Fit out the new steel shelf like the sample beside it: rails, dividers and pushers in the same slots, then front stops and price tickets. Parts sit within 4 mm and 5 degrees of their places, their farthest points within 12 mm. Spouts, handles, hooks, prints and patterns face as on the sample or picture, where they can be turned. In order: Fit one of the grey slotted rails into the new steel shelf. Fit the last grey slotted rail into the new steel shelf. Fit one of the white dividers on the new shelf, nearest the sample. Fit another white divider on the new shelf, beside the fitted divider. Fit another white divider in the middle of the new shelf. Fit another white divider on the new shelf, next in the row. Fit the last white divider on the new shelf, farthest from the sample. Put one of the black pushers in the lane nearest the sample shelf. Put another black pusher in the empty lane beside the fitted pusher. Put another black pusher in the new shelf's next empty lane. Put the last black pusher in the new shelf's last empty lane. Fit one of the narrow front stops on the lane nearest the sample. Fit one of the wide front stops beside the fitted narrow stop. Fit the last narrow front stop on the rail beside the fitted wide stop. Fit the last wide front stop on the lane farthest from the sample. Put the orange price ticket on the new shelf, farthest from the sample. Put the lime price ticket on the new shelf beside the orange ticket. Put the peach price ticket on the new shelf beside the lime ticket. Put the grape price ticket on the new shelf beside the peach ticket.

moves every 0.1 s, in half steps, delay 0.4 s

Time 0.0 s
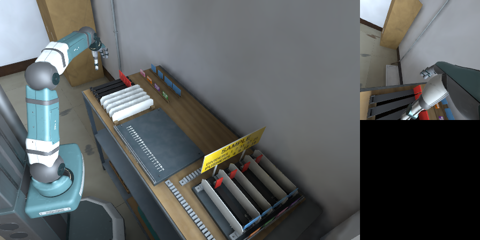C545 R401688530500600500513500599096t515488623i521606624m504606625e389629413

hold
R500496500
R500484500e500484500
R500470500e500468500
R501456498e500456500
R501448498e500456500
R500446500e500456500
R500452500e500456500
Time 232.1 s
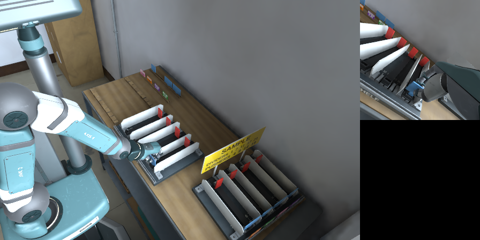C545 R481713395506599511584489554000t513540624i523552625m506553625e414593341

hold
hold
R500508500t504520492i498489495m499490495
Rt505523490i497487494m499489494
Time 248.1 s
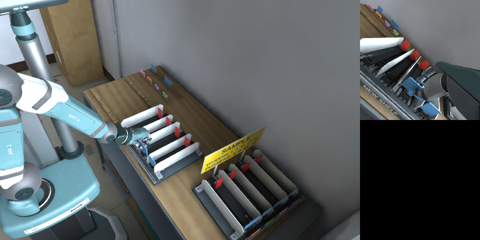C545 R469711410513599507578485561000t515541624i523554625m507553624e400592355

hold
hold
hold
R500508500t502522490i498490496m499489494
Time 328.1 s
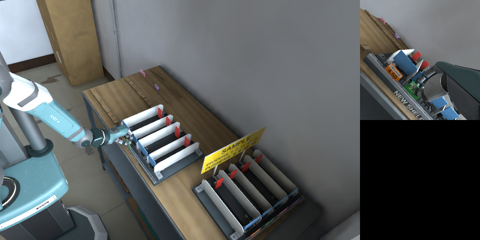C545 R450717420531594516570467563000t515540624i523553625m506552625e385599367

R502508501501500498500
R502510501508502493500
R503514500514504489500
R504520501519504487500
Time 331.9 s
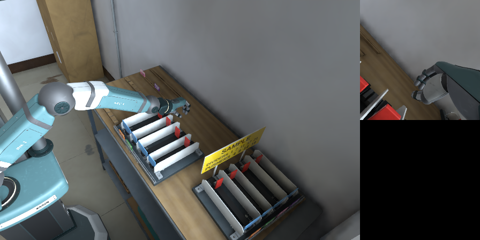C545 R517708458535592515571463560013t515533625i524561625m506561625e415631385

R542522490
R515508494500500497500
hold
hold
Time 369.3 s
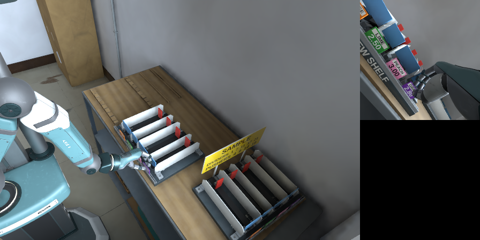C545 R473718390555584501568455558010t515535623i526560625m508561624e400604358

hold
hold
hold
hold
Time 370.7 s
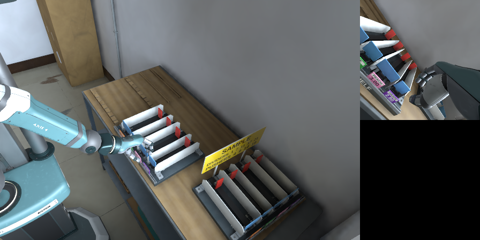C545 R472697389537593496576472558038t515520624i524573625m507574626e376592348

hold
R500502500500500500500
hold
R498500499
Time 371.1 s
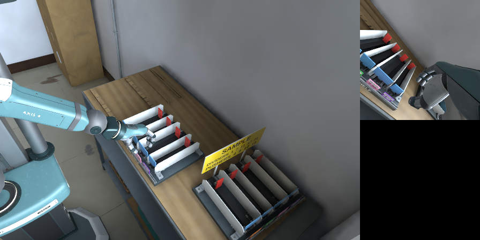C545 R472683389520598492582488555042t515518624i524575625m507575626e369591345

hold
hold
hold
hold
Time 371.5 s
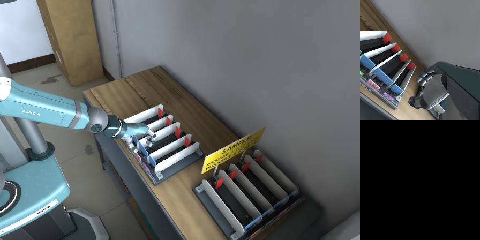C545 R472683389520598492582488555042t515518624i524575625m507575626e369591345

hold
hold
hold
hold
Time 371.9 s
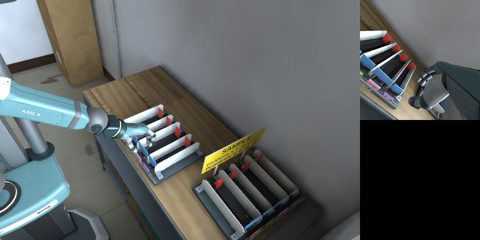C545 R472683389520598492582488555042t515518624i524575625m507575626e369591345

done
